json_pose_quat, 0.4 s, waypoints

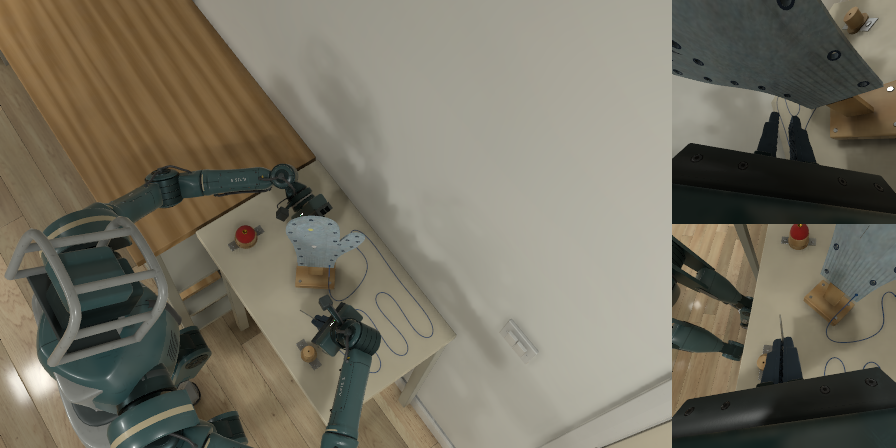R 445 -104 132, -19 58 -79, 90 43 10, 2. L 568 58 116, 20 -93 -31, -36 22 -90, 15. Base. Camera 205 -553 1754, 22 36 -91, 89 -45 3
{"right": {"position": [0.445, -0.104, 0.132], "rotation": [0.243, -0.490, -0.811, -0.209], "gripper": 0.002}, "left": {"position": [0.568, 0.058, 0.116], "rotation": [0.032, 0.210, -0.780, 0.588], "gripper": 0.015}, "base": [0.000, 0.000, 0.000]}

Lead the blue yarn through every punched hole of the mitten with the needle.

{"right": {"position": [0.455, -0.096, 0.128], "rotation": [0.318, -0.577, -0.714, -0.236], "gripper": 0.000}, "left": {"position": [0.568, 0.057, 0.116], "rotation": [0.032, 0.210, -0.780, 0.589]}}
